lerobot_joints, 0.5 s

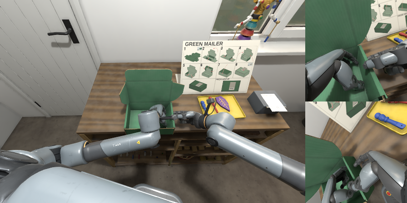R joints 29 56 -65 116 53 -26 123, 488 5 843, -10 97 -22, 65 -10 -75, 31, tips 17 14 123, 27 80 125, 6 44 75, -13 40 67. L joints 10 35 -55 117 -8 -71 98, 482 55 804, 13 -35 -93, -92 -38 2, 36, tips 17 -11 124, 27 -83 125, 6 -44 75, -13 -40 67. Torso joints 657. Base. Head 15 52. Camera 122 19 1405, 59 16 -79, 26 -97 0
{"right_j1.pos": 29.5, "right_j2.pos": 55.6, "right_j3.pos": -64.6, "right_j4.pos": 115.8, "right_j5.pos": 53.0, "right_j6.pos": -26.2, "right_j7.pos": 123.2, "right_grip.pos": 33, "right_thumb_x.pos": 17.0, "right_thumb_y.pos": 14.0, "right_thumb_z.pos": 123.4, "right_index_x.pos": 26.6, "right_index_y.pos": 80.1, "right_index_z.pos": 125.3, "right_middle_x.pos": 5.6, "right_middle_y.pos": 43.8, "right_middle_z.pos": 74.8, "right_ring_x.pos": -13.1, "right_ring_y.pos": 39.9, "right_ring_z.pos": 66.8, "left_j1.pos": 10.2, "left_j2.pos": 35.3, "left_j3.pos": -54.9, "left_j4.pos": 117.3, "left_j5.pos": -8.2, "left_j6.pos": -71.3, "left_j7.pos": 97.8, "left_grip.pos": 37, "left_thumb_x.pos": 16.8, "left_thumb_y.pos": -10.9, "left_thumb_z.pos": 123.6, "left_index_x.pos": 26.8, "left_index_y.pos": -83.0, "left_index_z.pos": 125.1, "left_middle_x.pos": 5.6, "left_middle_y.pos": -43.7, "left_middle_z.pos": 75.0, "left_ring_x.pos": -13.1, "left_ring_y.pos": -40.3, "left_ring_z.pos": 66.9, "t1.pos": 656.8, "forward.pos": 0.0, "left.pos": 0.0, "turn_left.pos": 0.0, "pan.pos": 15.0, "tilt.pos": 52.0}

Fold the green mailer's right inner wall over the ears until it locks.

{"right_j1.pos": 39.7, "right_j2.pos": 56.6, "right_j3.pos": -72.2, "right_j4.pos": 112.5, "right_j5.pos": 71.5, "right_j6.pos": -22.6, "right_j7.pos": 108.2, "right_grip.pos": 33, "right_thumb_x.pos": 17.0, "right_thumb_y.pos": 13.7, "right_thumb_z.pos": 123.4, "right_index_x.pos": 26.6, "right_index_y.pos": 77.9, "right_index_z.pos": 124.4, "right_middle_x.pos": 5.6, "right_middle_y.pos": 43.8, "right_middle_z.pos": 74.9, "right_ring_x.pos": -13.2, "right_ring_y.pos": 40.5, "right_ring_z.pos": 67.0, "left_j1.pos": 12.8, "left_j2.pos": 31.9, "left_j3.pos": -55.7, "left_j4.pos": 116.4, "left_j5.pos": -7.8, "left_j6.pos": -74.2, "left_j7.pos": 97.2, "left_grip.pos": 18, "left_thumb_x.pos": 17.4, "left_thumb_y.pos": -24.4, "left_thumb_z.pos": 122.6, "left_index_x.pos": 25.9, "left_index_y.pos": -69.8, "left_index_z.pos": 123.8, "left_middle_x.pos": 5.6, "left_middle_y.pos": -43.7, "left_middle_z.pos": 72.0, "left_ring_x.pos": -13.1, "left_ring_y.pos": -40.4, "left_ring_z.pos": 63.9, "t1.pos": 656.6, "forward.pos": 0.0, "left.pos": 0.0, "turn_left.pos": 0.0, "pan.pos": 15.1, "tilt.pos": 52.0}
